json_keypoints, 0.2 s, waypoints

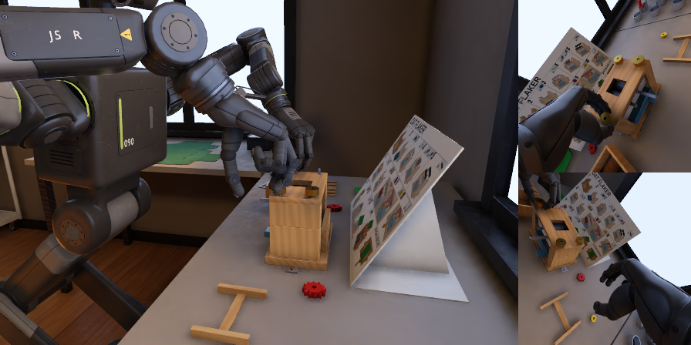R 447 -245 222, 1 1 -100, 85 53 1, 40, tips 15 19 124, 24 74 125, 6 74 125, -10 40 66, -21 39 59. L 443 83 165, -1 1 -100, -85 53 1, 19, tips 15 -29 124, 24 -63 125, 6 -63 125, -10 -43 56, -22 -41 51. Base. Camera 573 -701 377, -25 93 -28, 97 25 -2
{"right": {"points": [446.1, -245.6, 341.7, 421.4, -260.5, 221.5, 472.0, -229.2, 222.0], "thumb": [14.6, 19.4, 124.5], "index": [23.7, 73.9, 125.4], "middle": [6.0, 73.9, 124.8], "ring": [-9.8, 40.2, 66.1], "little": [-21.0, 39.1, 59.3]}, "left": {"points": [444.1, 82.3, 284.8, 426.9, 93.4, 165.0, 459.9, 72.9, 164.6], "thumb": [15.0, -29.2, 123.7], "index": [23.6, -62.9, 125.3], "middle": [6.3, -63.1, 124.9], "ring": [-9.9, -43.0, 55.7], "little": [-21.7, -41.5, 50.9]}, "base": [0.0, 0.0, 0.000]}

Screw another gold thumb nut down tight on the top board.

{"right": {"points": [446.3, -245.9, 341.1, 421.6, -260.9, 220.8, 472.3, -229.5, 221.3], "thumb": [14.3, 19.1, 124.8], "index": [23.6, 74.1, 125.4], "middle": [5.5, 74.2, 124.7], "ring": [-9.9, 40.2, 65.9], "little": [-21.7, 38.8, 59.5]}, "left": {"points": [444.2, 83.1, 282.8, 435.2, 92.6, 162.9, 450.5, 74.4, 162.7], "thumb": [16.0, -45.3, 118.9], "index": [22.4, -55.3, 123.2], "middle": [6.1, -55.9, 122.0], "ring": [-10.0, -43.3, 55.6], "little": [-21.3, -41.5, 50.9]}, "base": [-0.3, -0.1, 0.000]}
